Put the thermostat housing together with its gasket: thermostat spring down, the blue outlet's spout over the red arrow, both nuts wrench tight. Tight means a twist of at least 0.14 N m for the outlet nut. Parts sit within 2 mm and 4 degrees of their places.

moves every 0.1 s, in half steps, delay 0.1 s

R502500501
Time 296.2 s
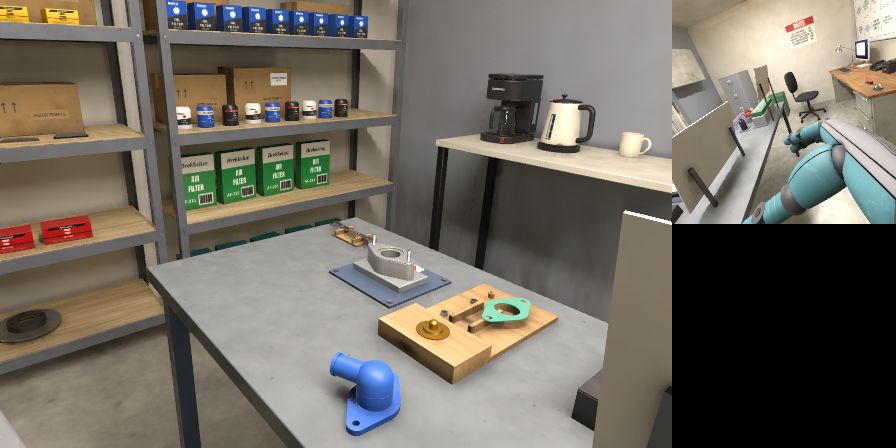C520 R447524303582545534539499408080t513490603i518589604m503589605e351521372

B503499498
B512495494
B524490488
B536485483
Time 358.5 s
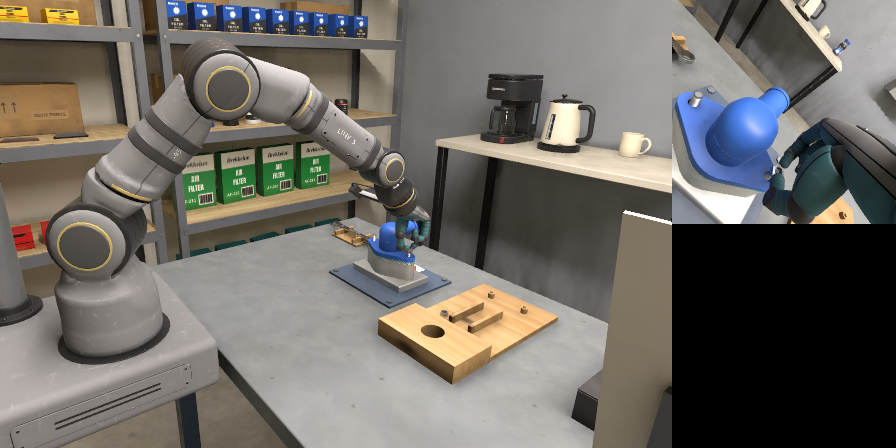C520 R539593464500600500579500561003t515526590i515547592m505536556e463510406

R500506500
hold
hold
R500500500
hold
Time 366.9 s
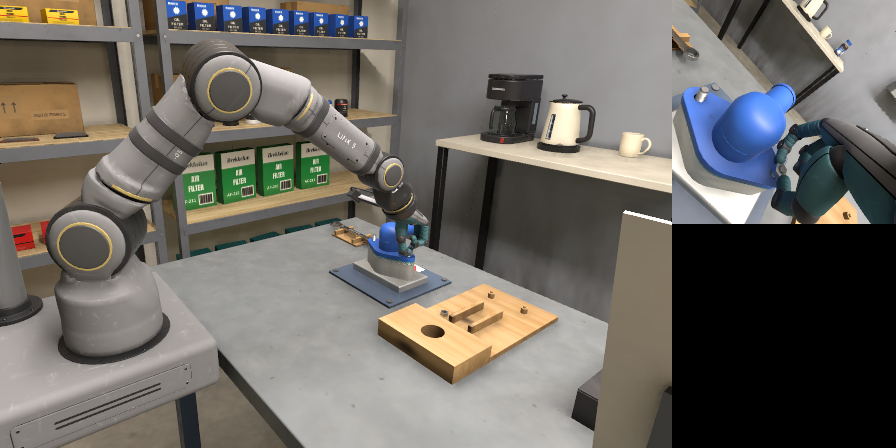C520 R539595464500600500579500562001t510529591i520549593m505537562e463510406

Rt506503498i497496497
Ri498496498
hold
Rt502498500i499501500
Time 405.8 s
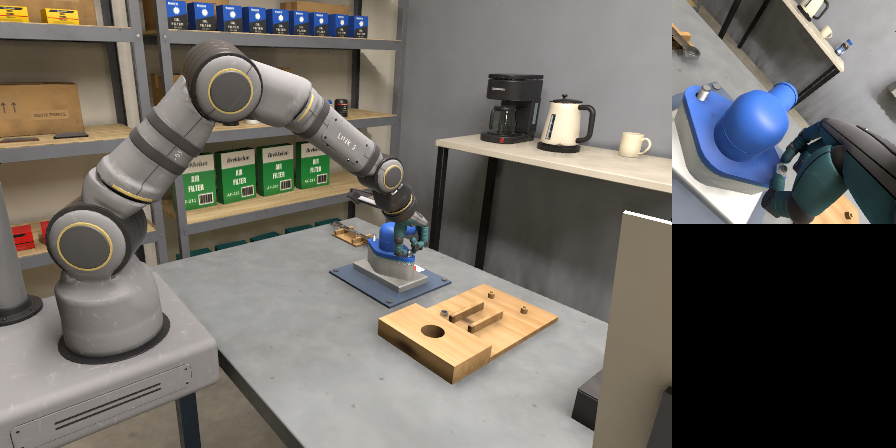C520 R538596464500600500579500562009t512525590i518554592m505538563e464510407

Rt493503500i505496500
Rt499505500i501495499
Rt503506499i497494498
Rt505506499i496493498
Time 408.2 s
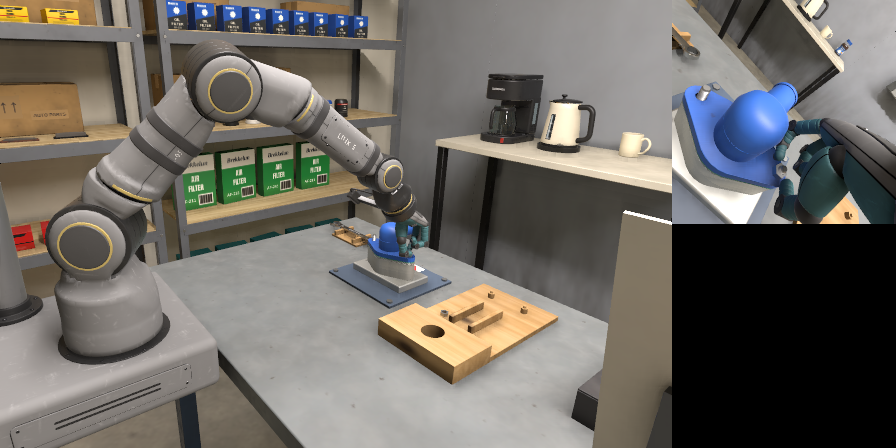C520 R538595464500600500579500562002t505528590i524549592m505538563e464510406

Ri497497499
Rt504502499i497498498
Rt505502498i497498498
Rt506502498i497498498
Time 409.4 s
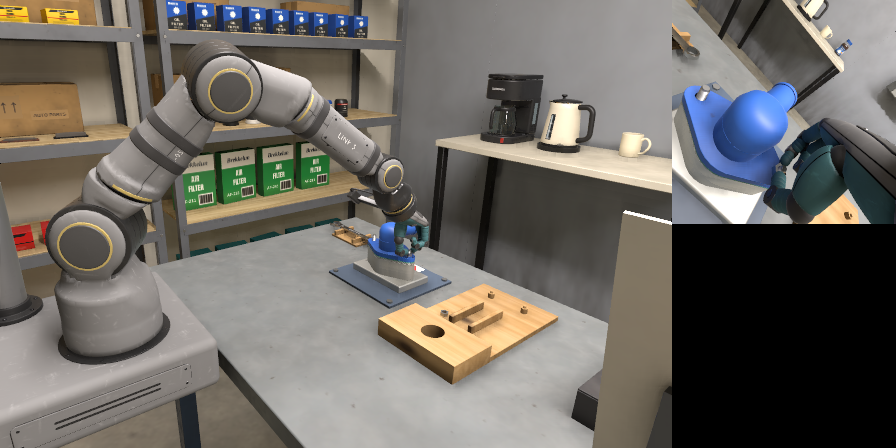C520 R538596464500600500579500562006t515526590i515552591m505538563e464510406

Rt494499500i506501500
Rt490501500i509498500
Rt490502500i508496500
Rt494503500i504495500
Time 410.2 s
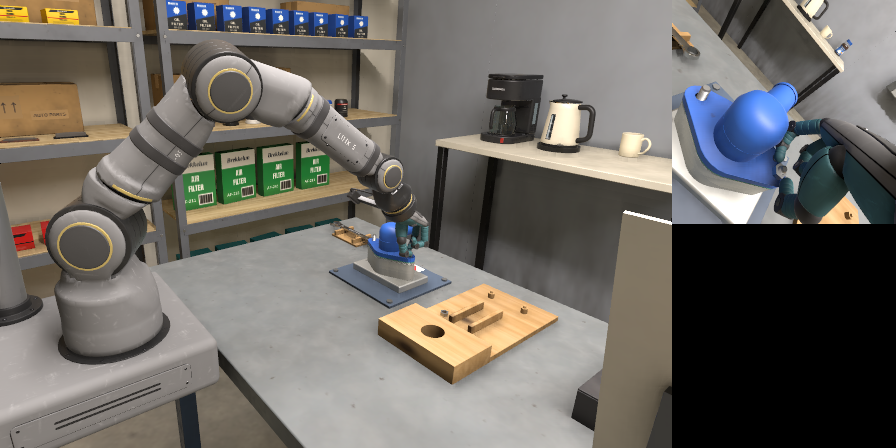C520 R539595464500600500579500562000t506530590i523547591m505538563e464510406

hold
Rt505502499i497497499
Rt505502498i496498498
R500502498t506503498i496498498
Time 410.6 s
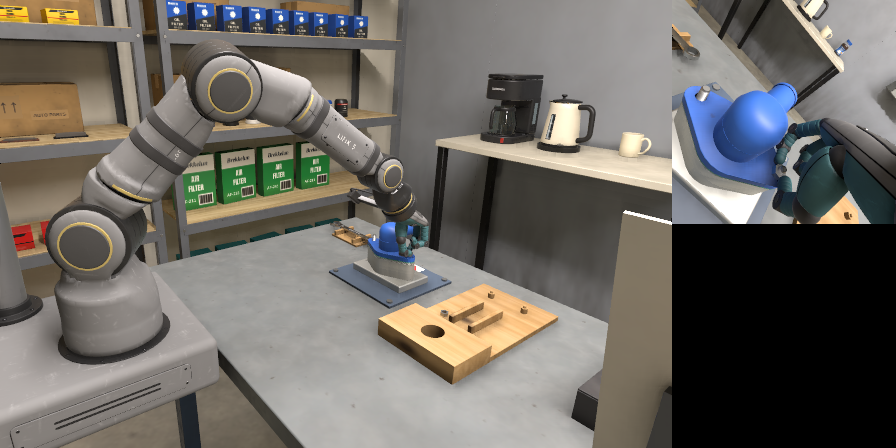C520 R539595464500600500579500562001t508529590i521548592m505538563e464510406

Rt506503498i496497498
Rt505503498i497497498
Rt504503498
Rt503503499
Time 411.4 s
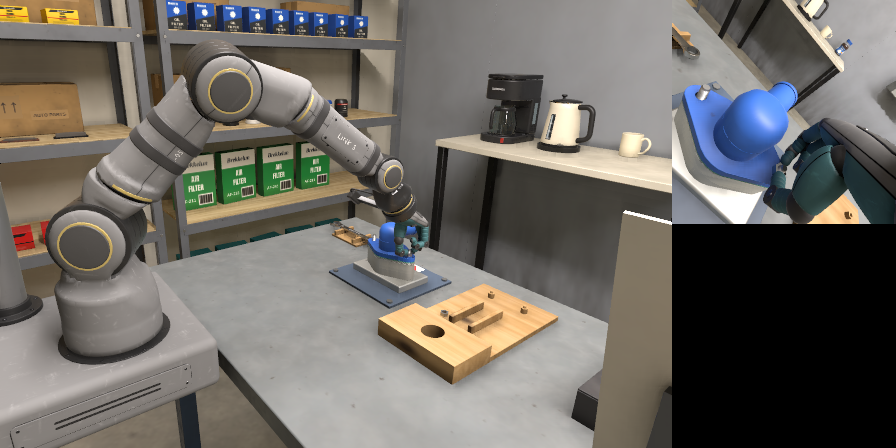C520 R538596464500600500579500562006t515526590i515553592m505538563e464511406

Rt492500500i508499500
Rt489502500i509496500
Rt492503500
Rt497504500i501495499
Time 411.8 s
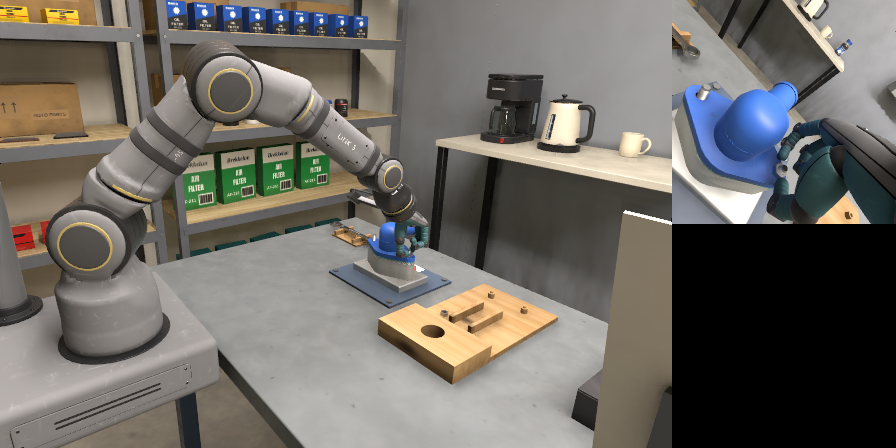C520 R538596464500600500579500562007t506526590i524552592m505538563e464510406

Rt503506500i498494499
Rt505507499i496493498
Rt505504499
Ri497497499
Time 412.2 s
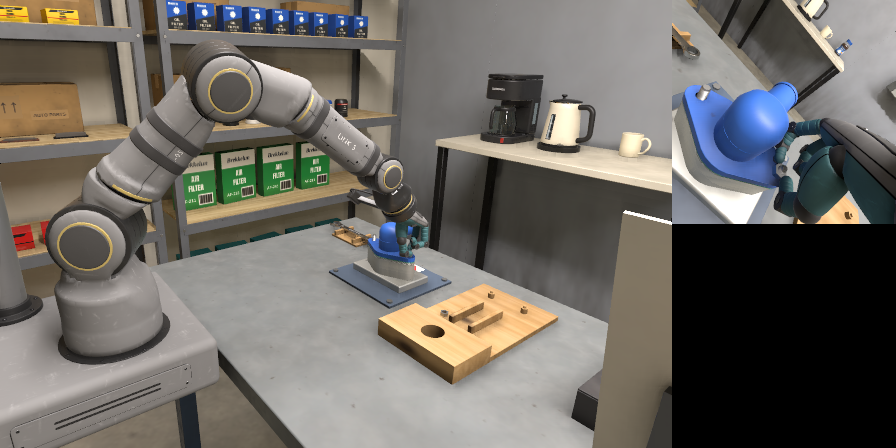C520 R539596464500600500579500562000t506530590i523547592m505538563e464510406

Rt505502499
Ri497498498
Rt505502498i496498498
Rt506502498i496497498
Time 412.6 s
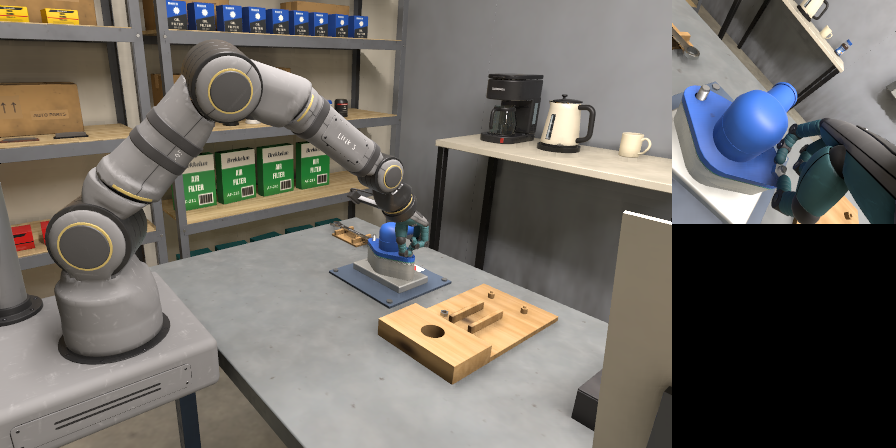C520 R539595464500600500579500562001t509529590i521548592m505538563e464510406

Ri496497498
Rt505503498
hold
Rt502498500i499501500
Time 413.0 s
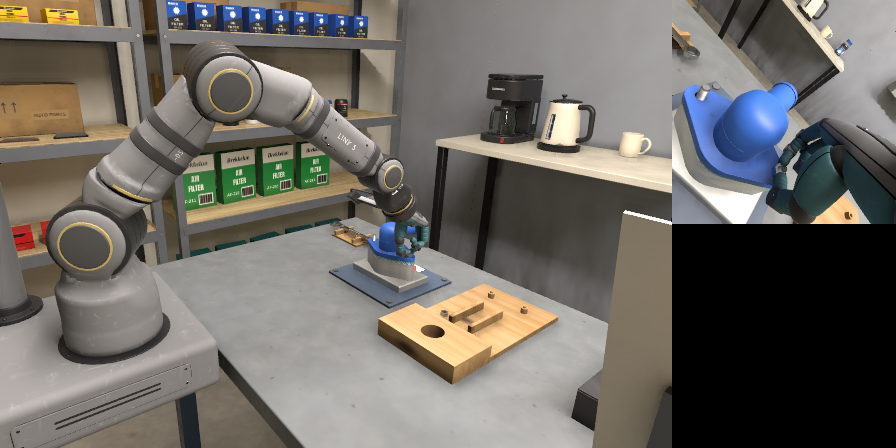C520 R539596464500600500579500562003t514528590i516550592m505538563e464511406

Rt502497500i499504500
Rt501496500i499505499
Rt497497500i502504499
Rt493499500i506501500
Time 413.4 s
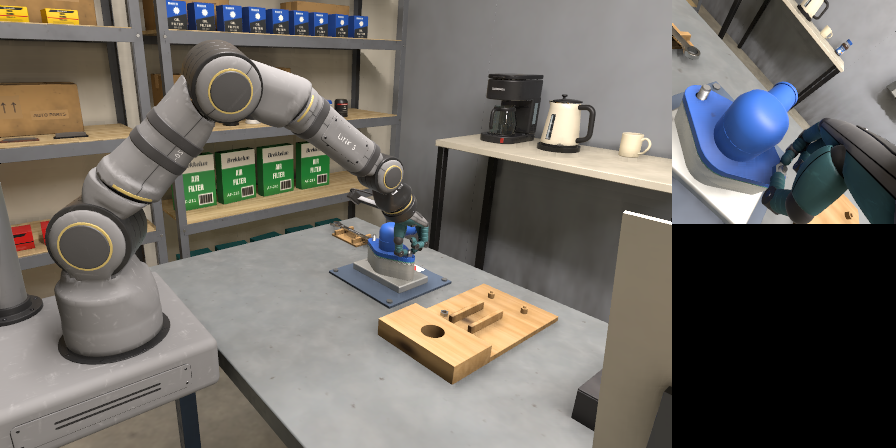C520 R538596464500600500579500562007t516526589i515553592m505538563e464511406

Rt490501500i509497500
Rt491502500i508496500
Rt495503500i503495500
Rt500505500i499494500
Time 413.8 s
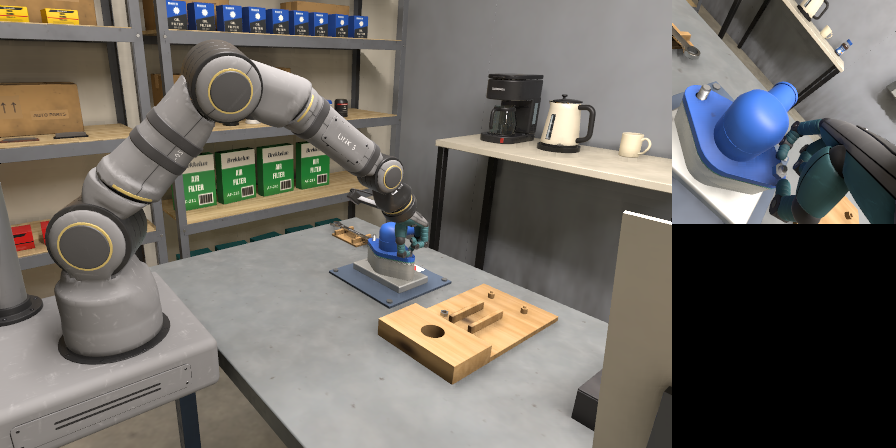C520 R539596464500600500579500562006t505526589i524551591m505538563e464510406

Rt504507500i496493499
Rt505505500
hold
Rt504502499i497497498
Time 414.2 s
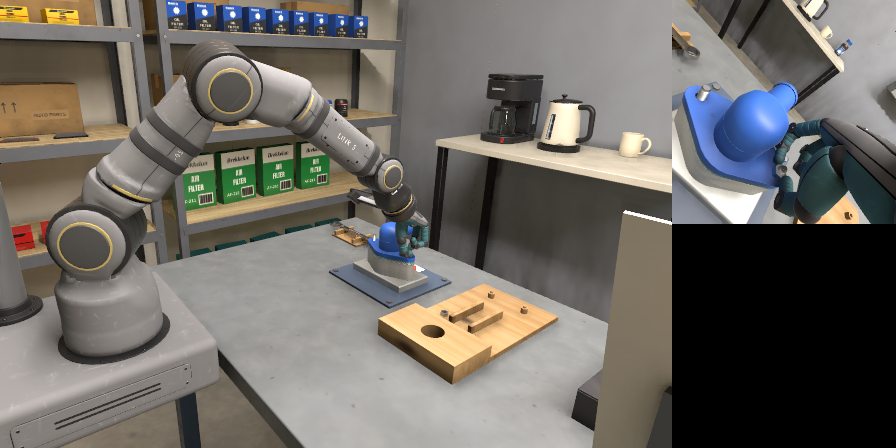C520 R539595464500600500579500562000t506530590i522547592m505538563e464510406

Rt505502499i497497498
Rt505502498i496498497
Rt506502498
Rt506503498i496497498
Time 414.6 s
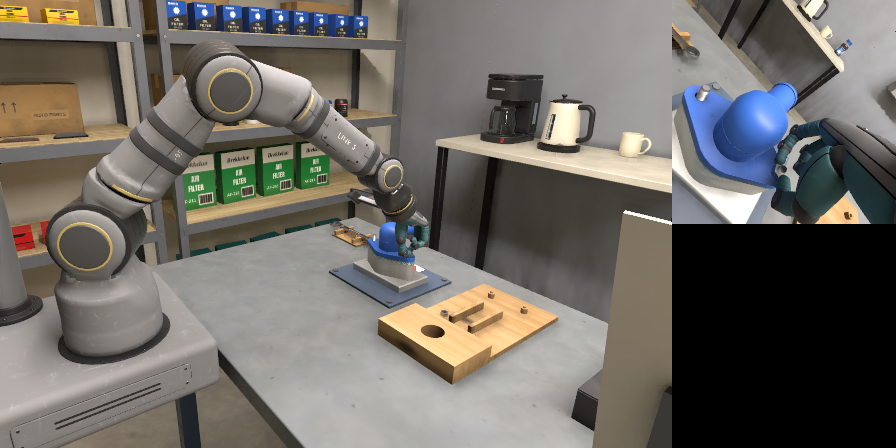C520 R539596464500600500579500562002t510529590i520549592m505538563e464511406

Rt505503498
R500500500t504503498i498496498
Rt502499500i498500499
Rt502497500i499503499
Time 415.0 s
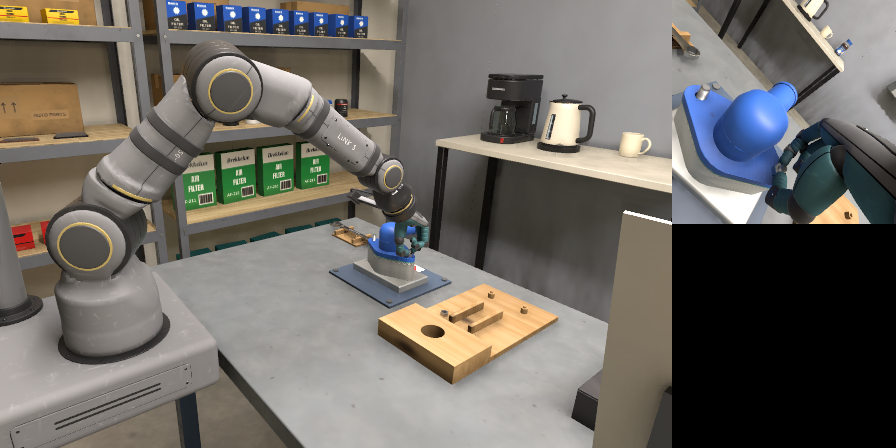C520 R539596464500600500579500562003t514528589i516550592m505538563e464511406

Rt501496501i499505500
Rt499497500i501504500
Rt495498500i505502500
Rt491500500i508499500
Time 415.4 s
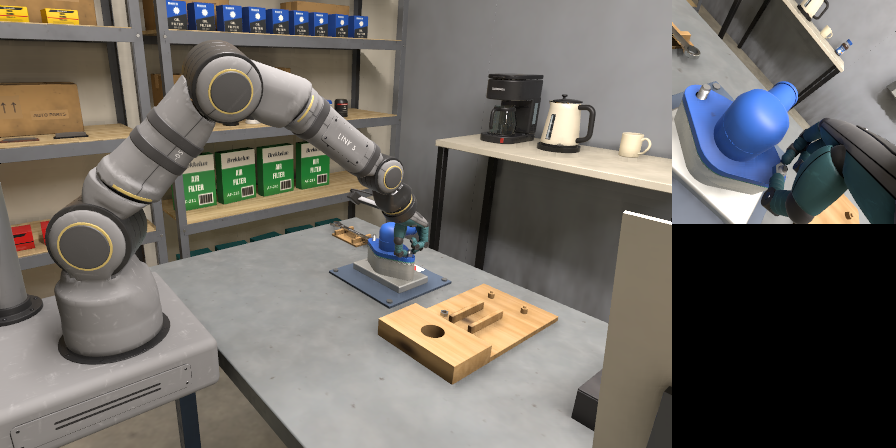C520 R539596464500600500579500562008t515525590i515554592m505538563e464511407

Rt490502500i509496500
Rt493503500i505496500
Rt499505500i501495500
Rt503506500i497494499
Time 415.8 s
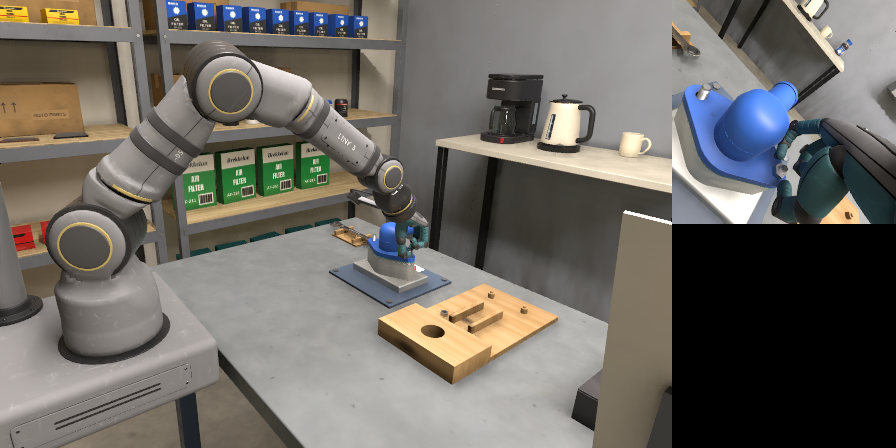C520 R539596464500600500579500562006t505526590i525551592m505538563e464511406

Rt504507499i496493498
Rt504504499i497496498
hold
Rt505502498i497497498
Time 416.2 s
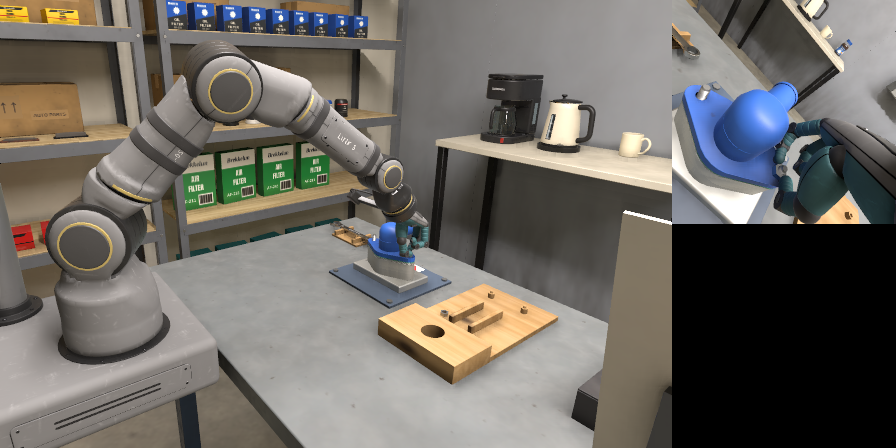C520 R539596464500600500579500562000t506530590i522547592m505538563e464511407

Rt505502498i496497498
Rt506502498i496497498
Rt506503498i496497498
Rt506503498i497497498
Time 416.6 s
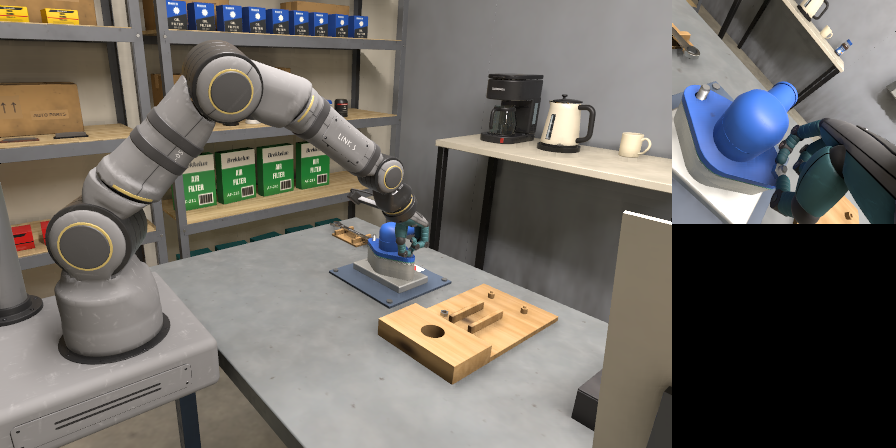C520 R539596464500600500579500562003t510528590i519549592m505538563e464511407

hold
Ri499497498
Rt501498500i498502499
Rt501497500i498505499
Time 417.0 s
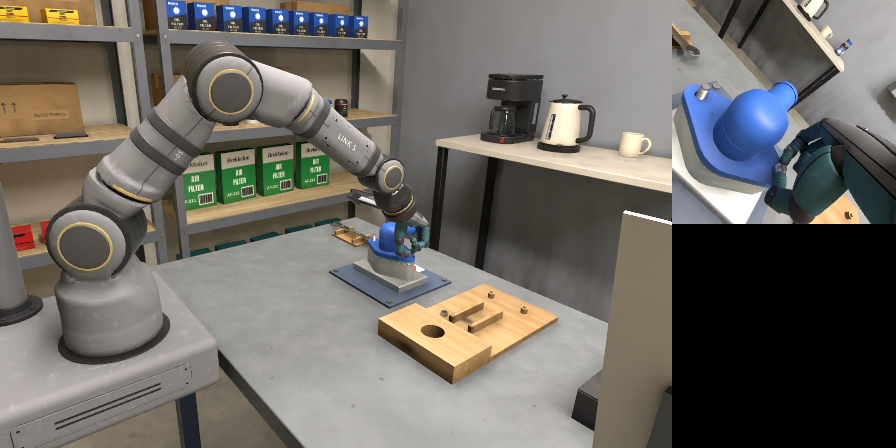C520 R539596464500600500579500562003t514528589i516550592m505538563e464511406

Rt500496500i499505500
Rt497497500i503503500
Rt493499500i507500500
Rt490501500i509497500
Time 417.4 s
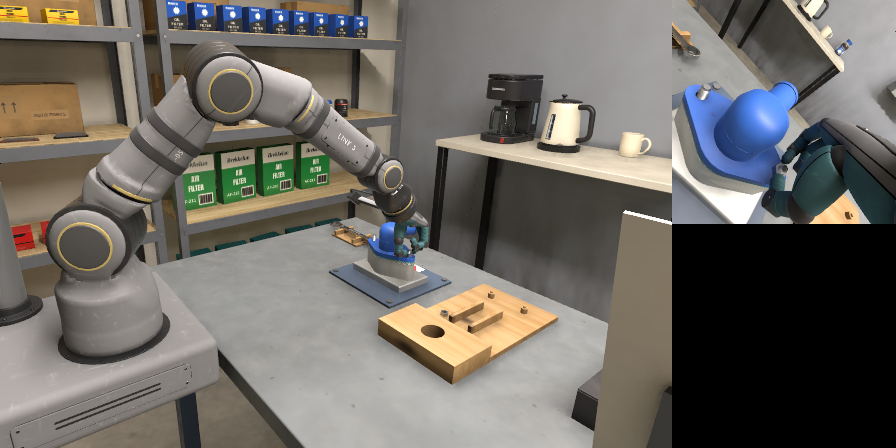C520 R539596464500600500579500562009t513524589i516554592m505538563e464511407

Rt492503500i507496500
Rt496504500i503495500
Rt501506500i498494499
Rt504507500i496493499
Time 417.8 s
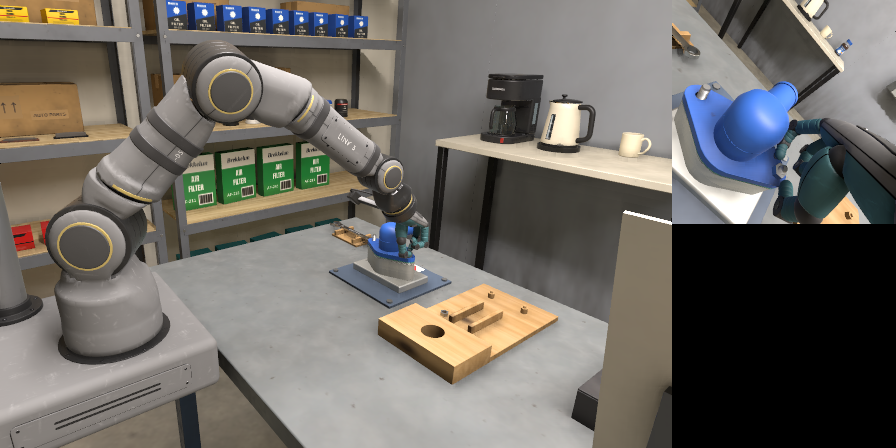C520 R539596464500600500579500562005t504527589i525550592m505538563e464511406

Rt505505500
hold
Rt504502499i497497498
Rt505502499
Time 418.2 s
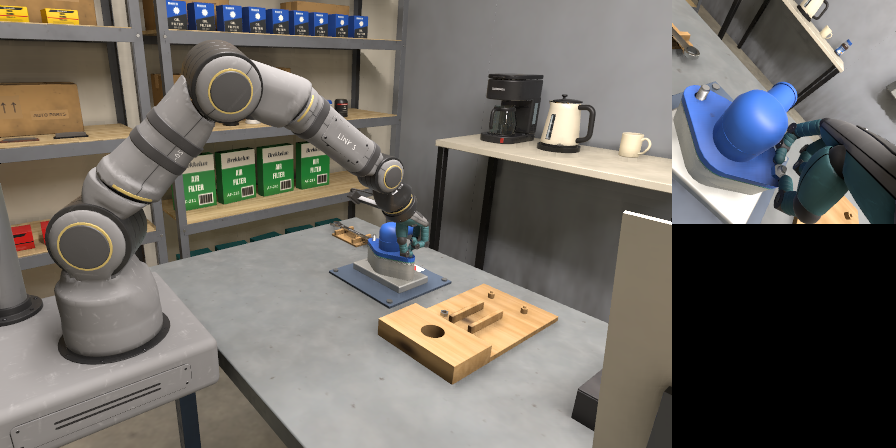C520 R539595464500600500579500562000t506531590i522547592m505538563e464511406

Rt506501498i496498497
Rt507502498i496497498
Rt507502498i496497498
Rt506503498i497496498
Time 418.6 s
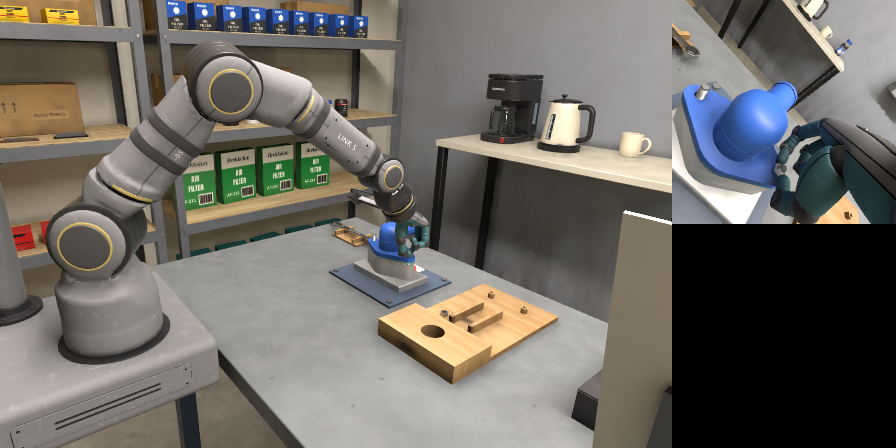C520 R539596464500600500579500562003t511528590i518550592m505538563e464511406

hold
Rt502499500i499501500
Rt501497500i499504500
Rt501496500i499505499
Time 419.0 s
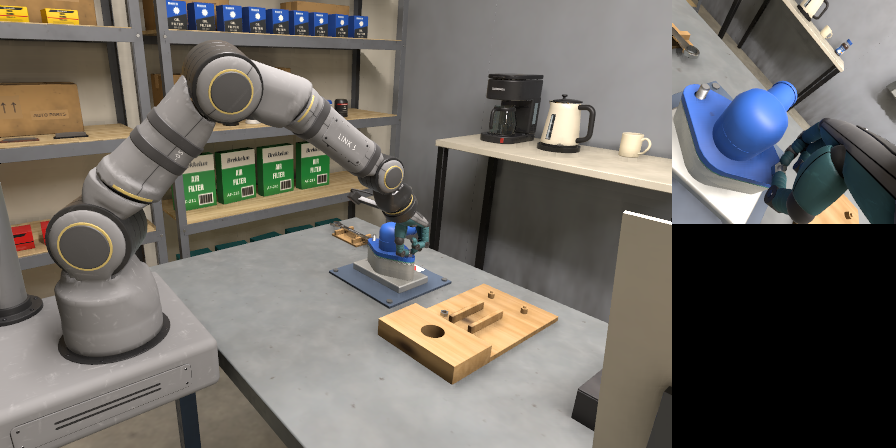C520 R539596464500600500579500562003t515528589i515550592m505538563e464511406

Rt498497500i501504499
Rt494499500i505501500
Rt490501500i509498500
Rt491502500i509496500
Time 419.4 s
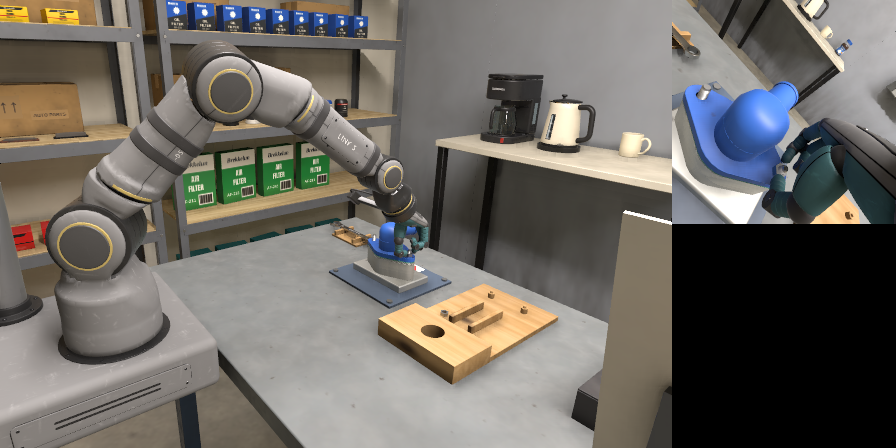C520 R539596464500600500579500562008t511525589i518554592m505538563e464511407

Rt495503500i505495500
Rt500505500i500494499
Rt503506500i496494499
Rt504506499i496494498
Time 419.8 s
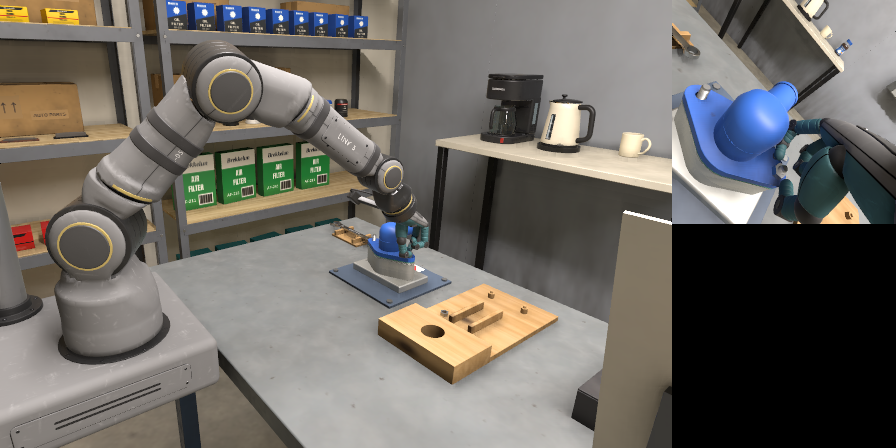C520 R539596464500600500579500562001t505529590i524548591m505538563e464511406

Rt504503499i497497499
hold
Rt505502499i497497499
Rt506502498i497497498
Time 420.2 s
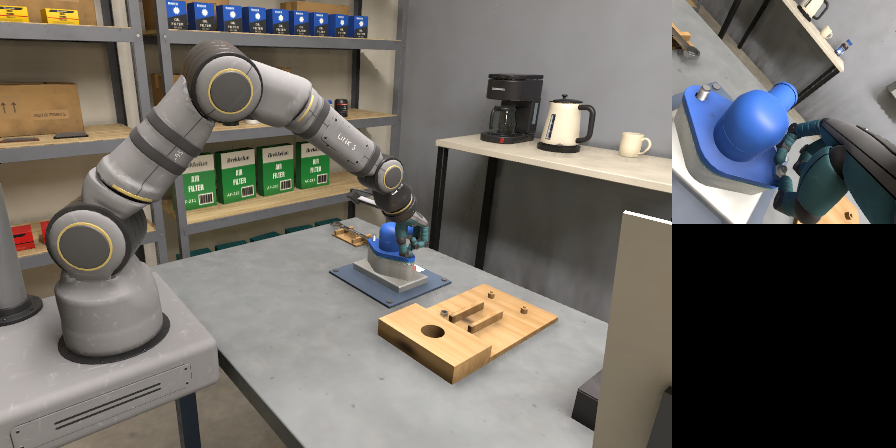C520 R539596464500600500579500562001t507529590i522548592m505538563e464511407

Ri496497498
Rt506503498i496497498
Rt505503498i496497498
Rt505504498
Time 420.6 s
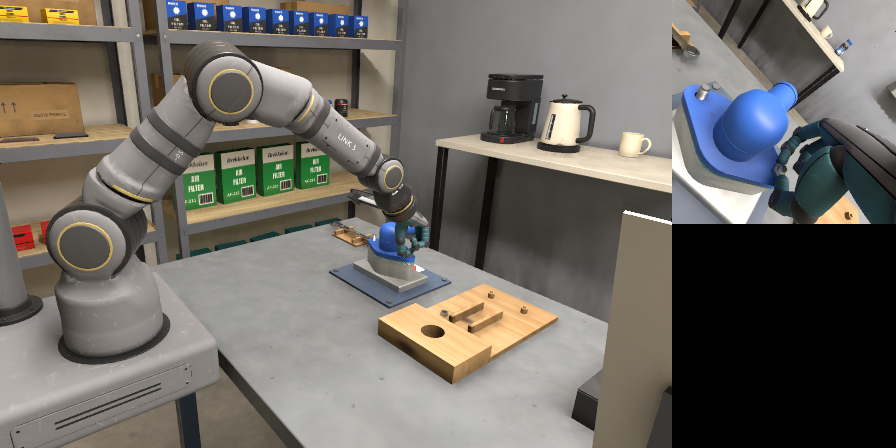C520 R539596464500600500579500562003t511528590i517550592m505538563e464511406

hold
Rt503498500i500502500
Rt502497500i499505500
Rt500496500i500505500
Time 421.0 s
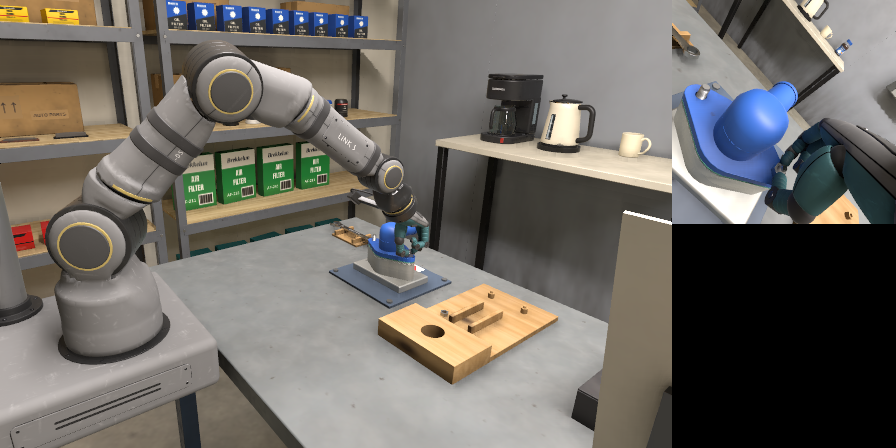C520 R539596464500600500579500562004t515527590i515551592m505538563e464511406

Rt496498500i504502500
Rt492500500i508499500
Rt490502500i509496499
Rt493503500
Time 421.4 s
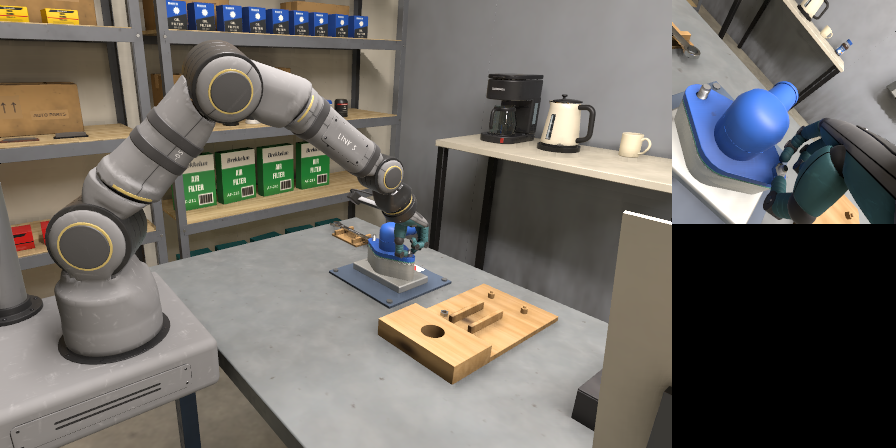C520 R539596464500600500579500562008t510525590i521554592m505538563e464511407

Rt498504500i502495499
Rt502506499i498494499
Rt504506499i496493499
Rt504504499
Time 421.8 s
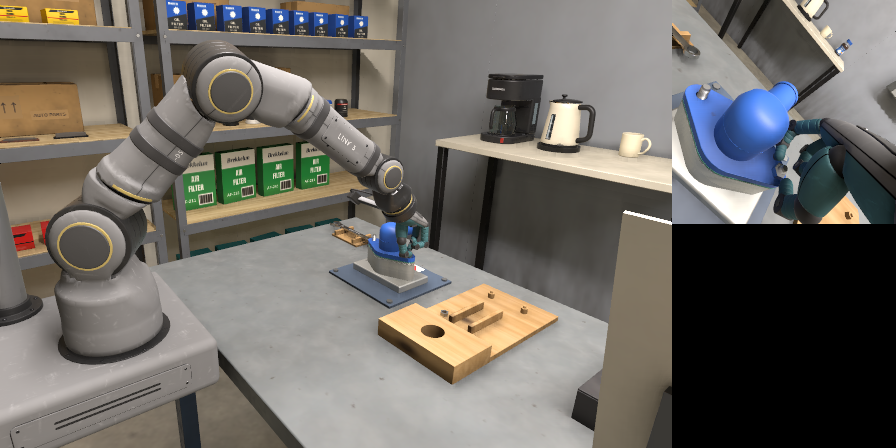C520 R539596464500600500579500562001t506529590i524548591m505538563e464511406

Ri497497499
Rt504502499
Rt505502499i497498498
Rt505502499i496498498
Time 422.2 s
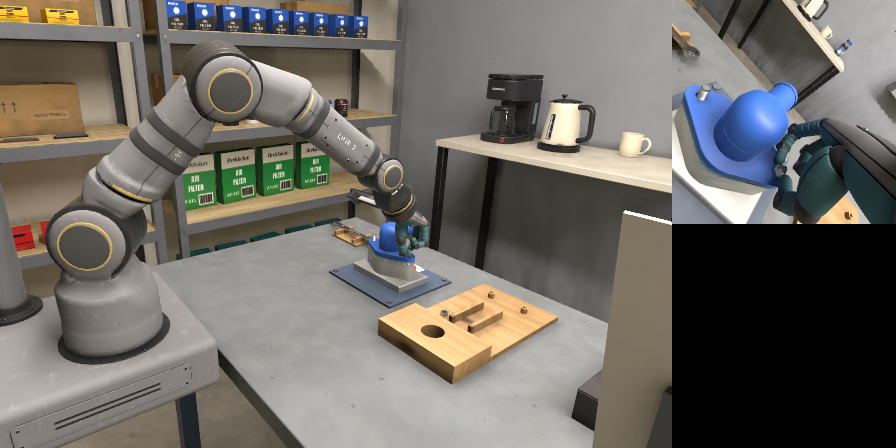C520 R539596464500600500579500562000t508530590i521547592m505538563e464511407

Rt506502498i496498498
Rt506502498i496497498
hold
Rt505503499
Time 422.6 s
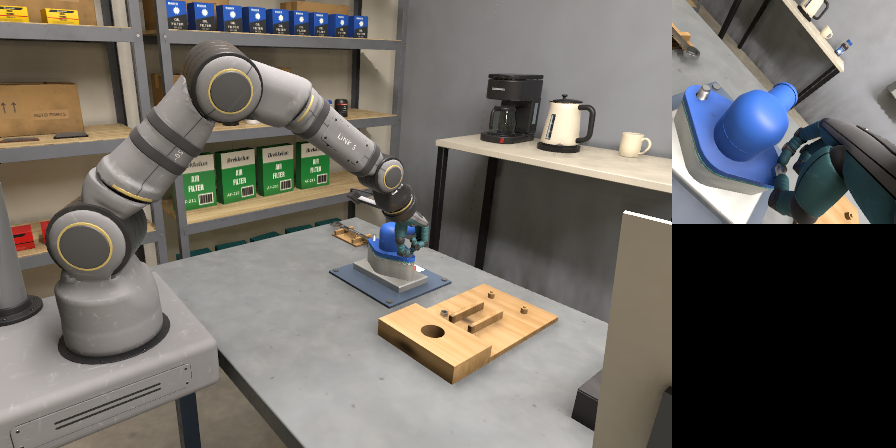C520 R539596464500600500579500562003t512528590i517549592m505538563e464511406

Rt503503499i500497498
Rt502500500i499501499
Rt501497500i499504500
Rt501496500i499505500
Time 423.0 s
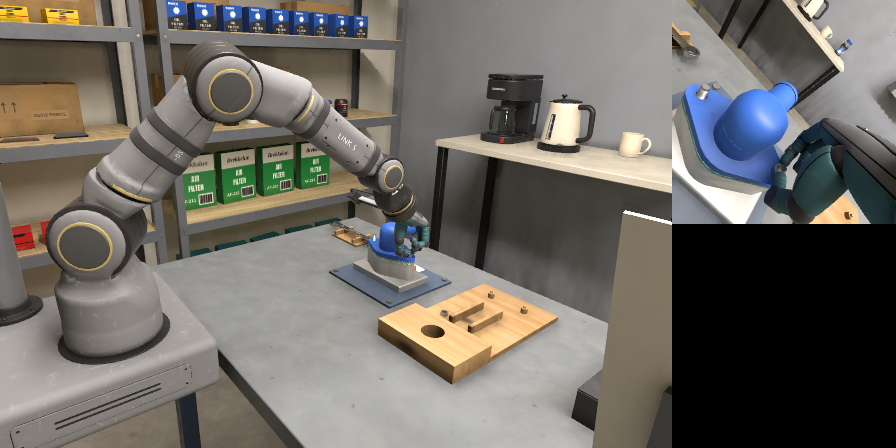C520 R539596464500600500579500562003t514528589i515550592m505538563e464511406

hold
hold
Rt499499500i501500500
Rt500500501i500500501
Ri500501500
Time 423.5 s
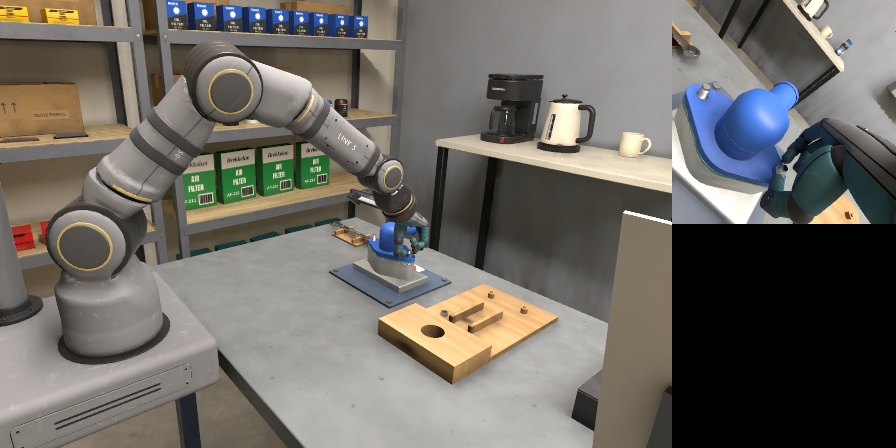C520 R539596464500600500579500562010t515524590i515555592m505538563e464511407

Rt499499501m500499500
hold
R500496500t499498500i499501499
R500484500t500499500i500501500
R502472498500498500500i499500500
R505464488500492500500t500501500i500499500
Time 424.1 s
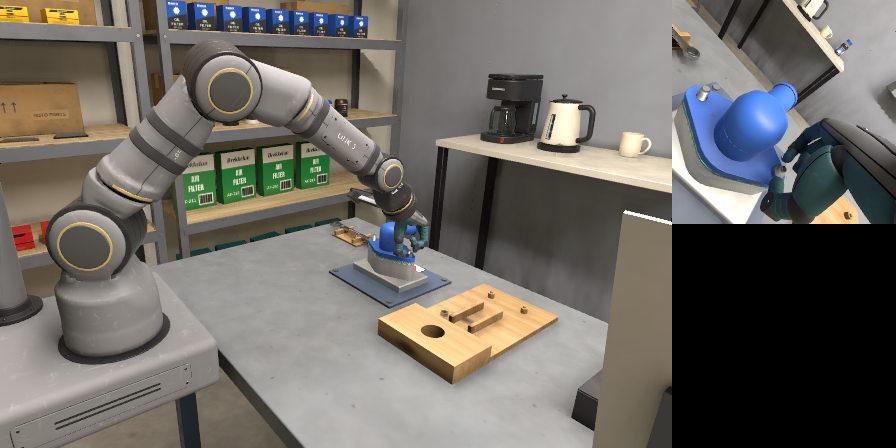C520 R539594464500600500579500562011t514523590i514556592m505537563e463510406

R512470473500482500500t500501500
R522492446500470500500t500503499i500497499m500499498
R536514423502460500500t501500500i500499500m500500499
R546528401502454500500
